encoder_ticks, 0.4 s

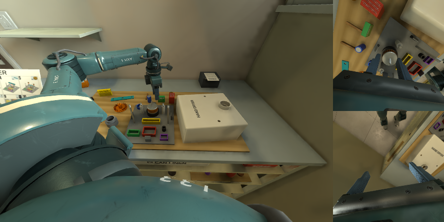R joints 153 27 -121 86 -37 100 -132, 391 -142 434, 0 0 -100, 0 100 0, 110. L joints 100 77 -98 99 -88 91 -9, 425 432 139, 1 0 -100, -51 -86 0, 44. Torso joints 499. Base. Head 42 43. Camera 91 55 485, 54 49 -68, 67 -74 0
3790,2352,676,3028,1627,3181,551,110,3185,2924,932,3176,1051,3082,1948,44,499,0,0,2048,2525,2537

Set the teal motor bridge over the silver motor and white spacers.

3790,2352,676,3029,1627,3181,551,110,3158,3007,946,3066,1032,3077,1734,49,499,0,0,2048,2524,2537
